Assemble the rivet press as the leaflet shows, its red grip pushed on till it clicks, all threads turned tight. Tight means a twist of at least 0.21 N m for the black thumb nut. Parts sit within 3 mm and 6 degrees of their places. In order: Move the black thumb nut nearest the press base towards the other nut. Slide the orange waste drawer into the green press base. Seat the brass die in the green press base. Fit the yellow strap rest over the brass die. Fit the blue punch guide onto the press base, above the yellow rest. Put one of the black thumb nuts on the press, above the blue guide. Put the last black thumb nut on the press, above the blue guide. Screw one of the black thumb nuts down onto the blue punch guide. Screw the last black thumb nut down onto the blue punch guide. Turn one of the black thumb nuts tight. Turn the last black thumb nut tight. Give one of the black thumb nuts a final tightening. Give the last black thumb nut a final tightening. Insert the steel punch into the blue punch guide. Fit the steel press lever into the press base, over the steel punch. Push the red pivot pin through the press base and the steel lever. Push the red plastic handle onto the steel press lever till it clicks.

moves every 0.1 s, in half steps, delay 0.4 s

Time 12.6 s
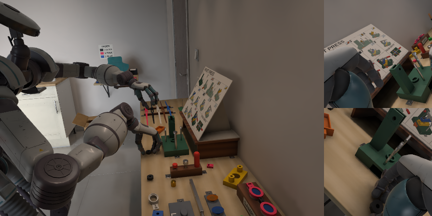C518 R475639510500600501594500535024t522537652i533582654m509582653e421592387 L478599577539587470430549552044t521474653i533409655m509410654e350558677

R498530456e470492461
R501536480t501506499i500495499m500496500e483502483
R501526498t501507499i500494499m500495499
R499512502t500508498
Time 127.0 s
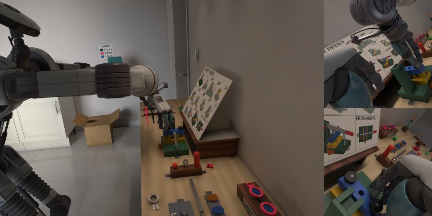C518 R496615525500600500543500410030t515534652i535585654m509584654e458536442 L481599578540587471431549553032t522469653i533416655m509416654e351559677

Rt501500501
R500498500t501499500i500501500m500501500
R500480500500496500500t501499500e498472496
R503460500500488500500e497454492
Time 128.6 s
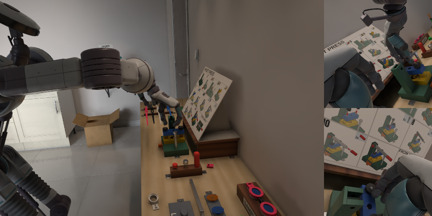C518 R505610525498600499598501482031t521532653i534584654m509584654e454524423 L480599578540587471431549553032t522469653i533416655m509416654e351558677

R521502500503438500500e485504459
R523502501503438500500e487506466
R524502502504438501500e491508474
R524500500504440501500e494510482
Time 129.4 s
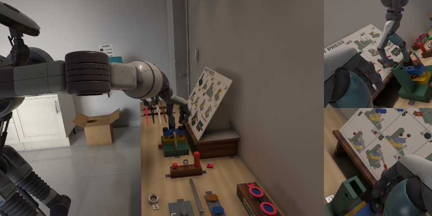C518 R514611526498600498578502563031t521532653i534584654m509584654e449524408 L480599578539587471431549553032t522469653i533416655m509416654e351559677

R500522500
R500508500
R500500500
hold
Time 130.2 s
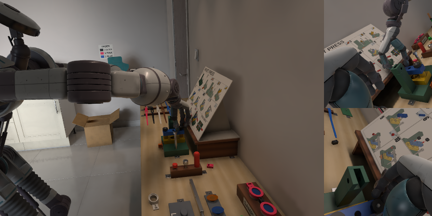C518 R516616526499600499563502578031t521532653i534584654m509584654e449530408 L481599578540587471431549553032t522469653i533416655m509416654e351559677

hold
Rt500503500i500496500m500496500
Rt500503500i500496500m500496500
Ri500496500m500496500
Rt500498500i500501500m500499500
Rt501512497i499494498m500495498
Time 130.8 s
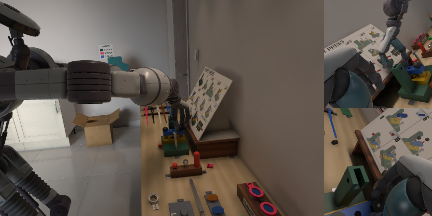C518 R516616526499600499563502578023t521536653i534579654m509579654e449530408 L481599578540587471431549553032t522469653i533416655m509416654e351559677

Rt503528490i498487495m499488494
Rt505541483i497480493m499481491
R500500500500512500500t505536485i497482494m499483492e502508501
R499500502500536500500t504529489i497484495m499486494e500530494
R499502502498554499500t505533487i496483494m499483493e500560494
R498502499498568499500t508538484i496482493m498481491e502566504
R500502497498578499500m499479491
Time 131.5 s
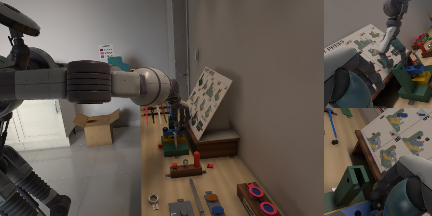C518 R516616526498600499565502576017t520540652i535577654m509577653e449530408 L481599578540587471431549553032t522469653i533416655m509416654e351559677

R500502497498582499500t511537484m498478490
R501500498497582500500t513535485
R500500497497566500500e518502552
R500502494497546500500t518535485
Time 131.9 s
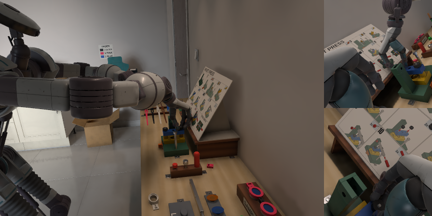C518 R516616526498600500592502539014t515542651i534574653m508578654e450541409 L481599578540587471431549553032t522469653i533416655m509416654e351558677

R498500493497532500500
R499500492499526502500t523535485i497489495m500477489
R498500490499520502500
R498500490499516502500t525535485
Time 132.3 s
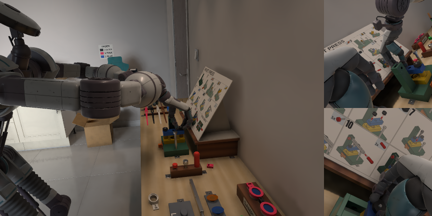C518 R516616527499600500600501494011t509543650i534570652m508579654e453543419 L481600579539587470431549553032t522469653i533416655m509416654e351559677

R499500492499514502500
R499500492500514503500t527534485i495488495m497475488
R498500490500512503500
Rt529535484
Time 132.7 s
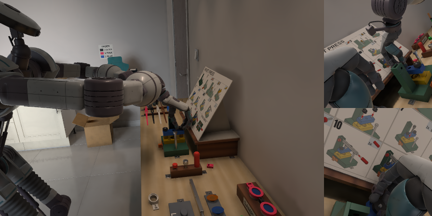C518 R516616527500600500598500482011t509544650i535570652m510580654e454544422 L481599578540587471431549553032t522469653i533416655m509416654e351559677

hold
R499500489
Rt526531487i496489495m502479490
Rt512513497i498495498m501491497
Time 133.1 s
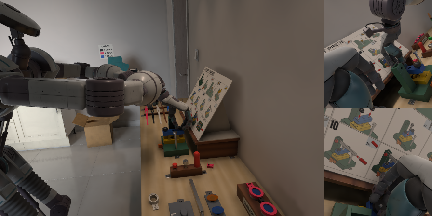C518 R516616528500600500598500478011t509544650i534570653m505580654e455544423 L481599578540587470431549553032t522469653i533416655m509416654e351559677

Rt499500500i500499500m500499500
Rt500499500i500501500m499500500
hold
Rt501499500i499502500m499500500
Rt501498500i499503500m499501500
Rt504493501i500508500m500504500
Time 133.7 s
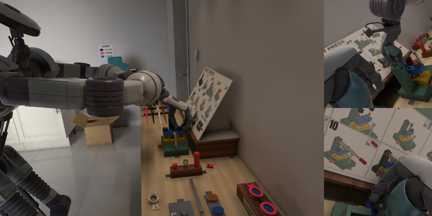C518 R516616528500600501597501477013t507542650i535571653m506582654e455544423 L481599578540587470431549553032t522469653i533416655m509416654e351559677

Rt509491502i500511501m501505500
Rt510493502i499513502m502506500
Rt508497502i497508502m504504500
Rt505499501i498501501m503500500
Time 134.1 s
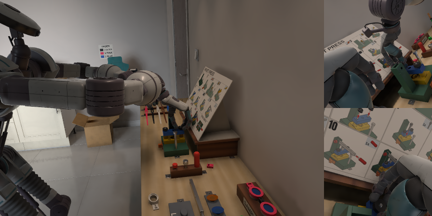C518 R516616527499600500597501476022t510538651i536576653m505584654e455544424 L481599578540587470431549553032t522469653i533416655m509416654e351559677

Rt504500501m502497500
Rt504500501i500497500m500496500
Rm500496500
Rt503498501i501501500m500498500
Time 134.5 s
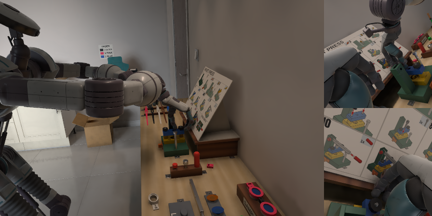C518 R516616526499600500597501475033t519533653i533585655m509589654e454544423 L481599577540587471431549553032t522469653i533416655m509416654e352559677

R493484499500498500500e500484497
R484464500500494500500e498472490
R454462498500482500500t499499500e492474467
R418484491500470500500t498500499e484488447
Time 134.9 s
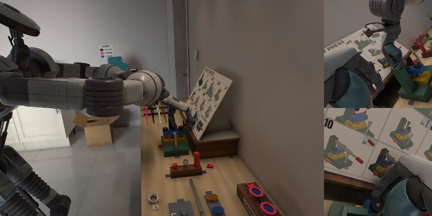C518 R516616526499600500597501475030t522533654i533583655m509584654e455544423 L480599578540587471431549553032t522469653i533416655m509416654e351559677

R411504487500468500500e481500442
R427510490500472500500e484504454
R457526495500482503500e489512472
R484534500500492503500e497516492
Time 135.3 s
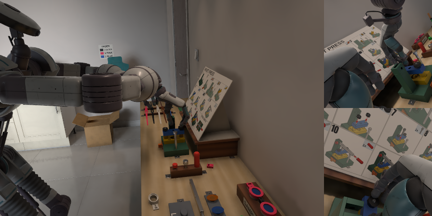C518 R506610526499600500599501487032t522532654i534584655m509584654e453539417 L481600578539587470431549553032t522469653i533416655m509416654e351559677

R499524502
hold
R500500500
hold
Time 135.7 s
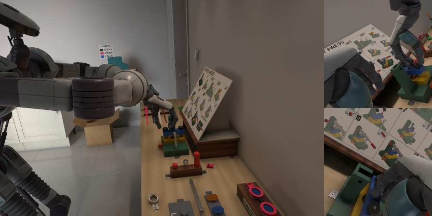C518 R496614524499600500600501501032t522532653i534584655m509584654e450541410 L480599578540587471431549553032t522469653i533416655m509416654e351559677

hold
hold
hold
hold
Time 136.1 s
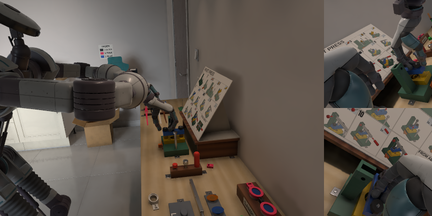C518 R496615524499600500600501501032t522532653i534584655m509584654e450542411 L480599578540587471431549553032t522469653i533416655m509416654e351559677

Rt500502500i500497500m500498500
Rt500504500i500494500m500495500
Rt500504500
Rt500504500i500494500m500495500
Rt500503500i500494500m500495500
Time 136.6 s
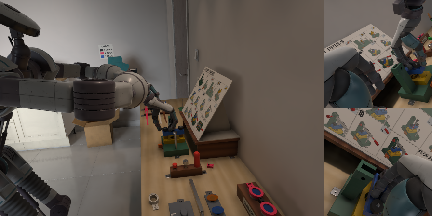C518 R496615524499600500600501501031t522532653i534584655m509584654e450542411 L481599578540587471431549553032t522469653i533416655m509416654e351559677

Rt500503500i500499500m500501500
Ri499496499m500498499
Rt501518494i498489496m499491496
Rt503529490i497483494m499484494
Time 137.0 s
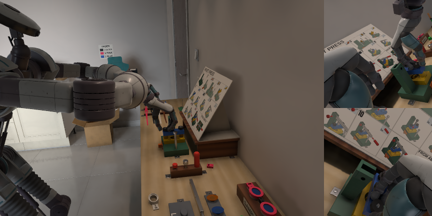C518 R496615524499600500600501501022t522536653i534578655m509579655e450542411 L481599578540587471431549553032t522469653i533416655m509416654e351559677

Rt503531488i497481493m499484493
R500500500500512500500t504534486i497480493m499483493
R497500500500542500500t504538483i496479491m499482491
R499500502500568500500i496479492e521512565
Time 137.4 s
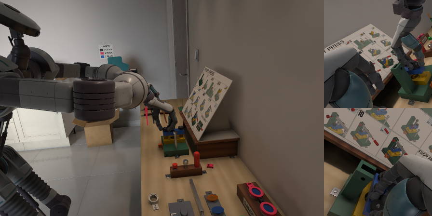C518 R496615524499600500600501501017t522539653i534576655m508577654e450542411 L481599578540587471431549553032t522469653i533416655m509416654e351559677

R500500503497580500500m500484492
R500498500497582500500e521514583
R498498499497582500500t512536484m500481491e521480583
R497498497497574500500e519446579
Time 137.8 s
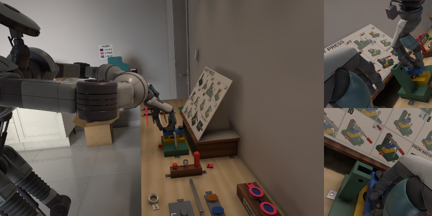C518 R496615525499600501597501475014t518541652i535574654m508576653e453544417 L481599578540587471431549553032t522469653i533416655m509416654e351559677

R495496496497556500500t518535485i495485493m498478490e512444560
R495496496499538502500e506458539
R494496495499528502500t523534485m497476489e504472527
R492496494499522502500t525534485m497475489e502480520
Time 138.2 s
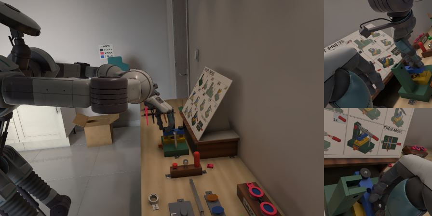C518 R497616525500600501568501427011t510543650i536570653m511579654e457541434 L481600578539587471431549553032t522469653i533416655m509416654e351559677

R491496495500518503500t518533486m497478491e501482514
R491496495502516501500e501482511
R490496494502514501500e501484511
R490496494502512501500e499484507
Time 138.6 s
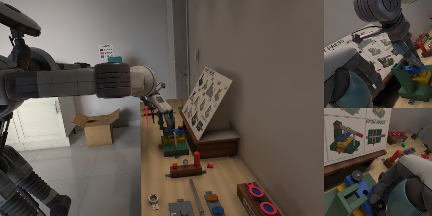C518 R497616526500600500551500414010t507544649i536568652m510581654e458534441 L481599578539587471431549553032t522469653i533416655m509416654e351559677

hold
hold
hold
hold
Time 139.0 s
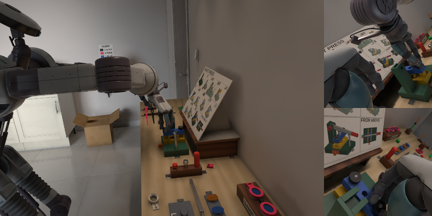C518 R498616526500600500546500411008t505545649i535567652m509581654e458530444 L481600578539587471431549553032t522469653i533416655m509416654e351558677

Rt513519494i497493497m499486495
Rt502503499i499499499m500497499
Rt500499500i500501500m500500501
Rm500500501
Rt501499500i500501500m499500500
Rt501498500m500500499
R492498491499502502500t501495500i499503499m500503499
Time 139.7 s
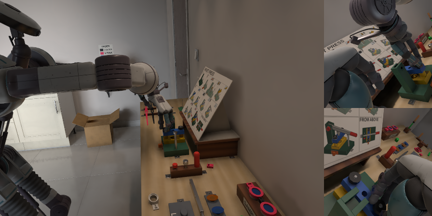C518 R497616526500600500545500411010t504545648i536568653m509583655e458530444 L481600578539587470431549553032t522469653i533416655m509416654e351558677

Rt507491503i499510500m500504499
Rt511492504i497514501m500504500
Rt513494504i497512501m500501500
Rt510497502i496508501m500499500
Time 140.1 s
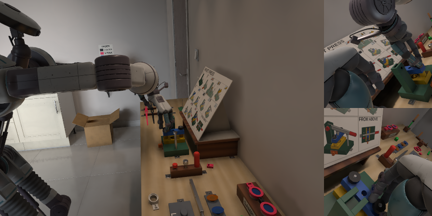C518 R497616526500600500544500410017t505541648i537572653m509586654e458530444 L481600578539587471431549553032t522469653i533416655m509416654e351558677

Ri499501501m500497500
Rt503499500i500497500m500497500
Ri501497500m500497500
Rm500497500
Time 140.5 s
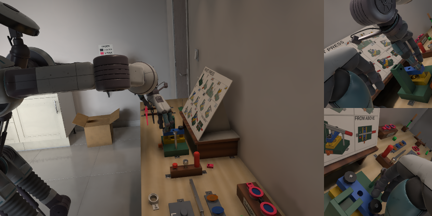C518 R496615524500600500543500410032t518534653i533585654m509588654e458530443 L480599578540587471431549553032t522469653i533416655m509416654e351558677

hold
hold
R499500502
hold
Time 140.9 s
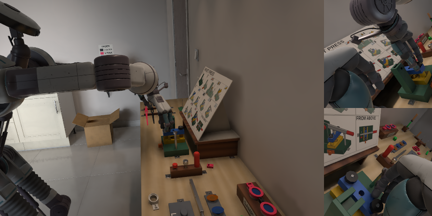C518 R496615525499600500544500410030t521533653i534583654m509584654e458530443 L481599578540587471431549553032t522469653i533416655m509416654e351558677

hold
hold
R498476493500494500500t501496500i500504500m500505500e497464492
R496456486500486500500t501493500i500507500m500508500e491430479
R495458469501468498500e486432449
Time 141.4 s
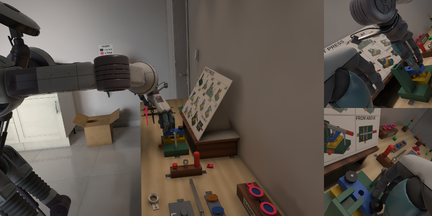C518 R496615525499600500544500410030t521533653i534583654m509583654e458530443 L481599578540587471431549553032t522469653i533416655m509416654e351558677

R491482453502448501500e482458419
R492494441502438501500m500501500e476472395
R495496438502434501500e471494383
R494494439500434500500
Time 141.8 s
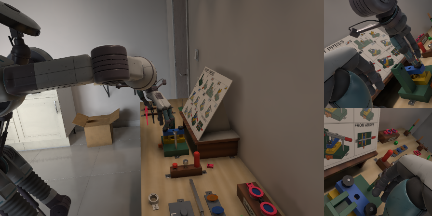C518 R495609522500600500554500416042t521527653i534589654m509590654e457520439 L481599578540587470431549553032t522469653i533416655m509416654e351558677

R491496440500434500500
R492492441502436501500
R495494441502436501500e441494381
R500498442502436501500e437498389
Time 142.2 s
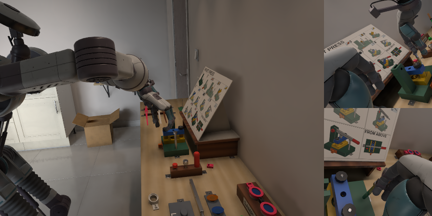C518 R494608509499600500586501449044t521526653i534590654m509591654e450517416 L481599578539587470431549553032t522469653i533416655m509416654e351559677

R506500444502434501500e435508395
R514502446503434500500e434508404
R520504449503436500500
R526504451502438501500
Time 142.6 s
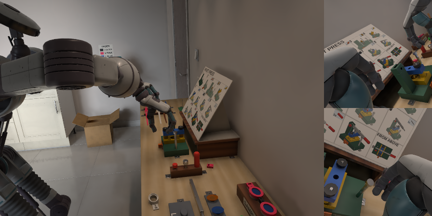C518 R492607496499600499600501501044t521526653i534590654m509591654e439516392 L480599578540587470431549553032t522469653i533416655m509416654e351558677

R529512454503438503500
R532506459504444501500e472498471
R533506465503450500500e485498484
R530506468502454501500
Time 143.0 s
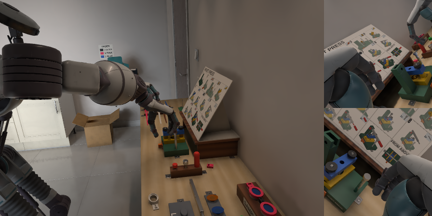C518 R495608487499600498591502541044t521526653i534590654m509591654e427517376 L480599578540587471431549553032t522469653i533416655m509416654e351558677

R530508468502456501500
R532504469500456500500e498552487
R527510468500454500500e500580487
R529512467500450500500e505588497
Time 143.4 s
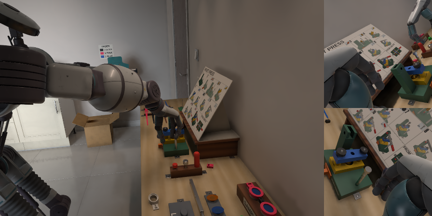C518 R501610479498600499569502572044t521526653i534590654m509591654e422518371 L480600578539587471431549553032t522469653i533416655m509416654e351559677

R532510462500444500500e512586508
R535508462500440500500e523566522
R531518461500440503500e532546533
R530508468500448500500e536524538
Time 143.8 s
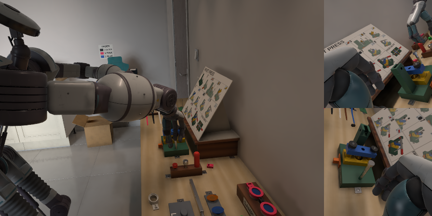C518 R507611472499600499541502591044t521526653i534590654m509591654e423532369 L480599578539587471431549553032t522469653i533416655m509416654e351559677

R525504474500458500500e530514536
R513504485497476500500
hold
R500502500497498500500
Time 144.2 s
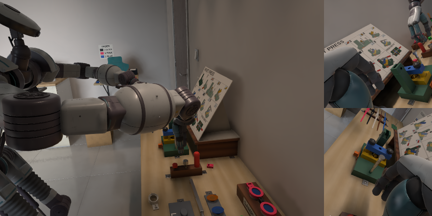C518 R514612464499600500500500600044t521526653i534590654m509591654e428542375 L481599578540587471431549553032t522469653i533416655m509416654e351559677

hold
hold
hold
hold
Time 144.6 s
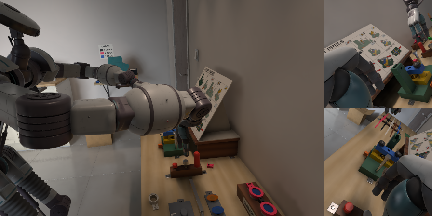C518 R516613462499600499489501599044t521526653i534590654m509591654e430543378 L481599578540587471431549553032t522469653i533416655m509416654e351559677

R500518500t500502500i500498500m500497500
R501538498t500504500i500496500m500495500
R501552498
R504552498t500499500i500501500m500501500
R503546500t500507499i500497500m500497499e503514505
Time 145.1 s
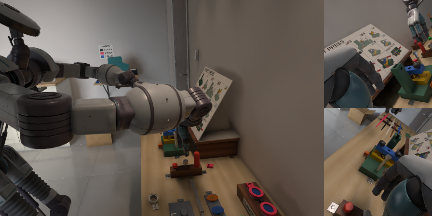C518 R516614462499600499489501599043t521526653i534590654m509590654e431544378 L481599578540587471431549553032t522469653i533416655m509416654e351558677

R500534500t500499500i500500501m500499500
R500516500t500501500i500500501m500499500
Rt501510498i499495499m500495499
R500500500t500499501i500498500m500500501
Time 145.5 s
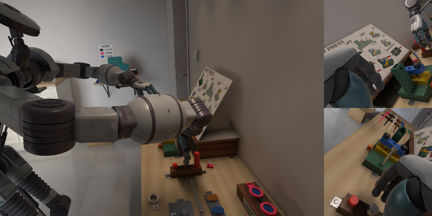C518 R516625462498600499489501599038t522529653i534588654m509587654e431548379 L481599578540587471431549553032t522469653i533416655m509416654e351559677

Rt500501500i500497499m500499500
Rt499495502i501502501m500503501
Ri500501500
Rt500501500i500497500m500497500
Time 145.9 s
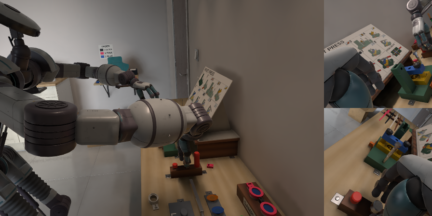C518 R516627462499600499489501599027t522536652i533583654m509583654e432549380 L481599578540587471431549553032t522469653i533416655m509416654e351559677

Rt500506500i500494500m500495500
Ri500495500
Ri500495500m500495500
Rt500504500i500495500m500495500
Rt500504500i500495500m500495500
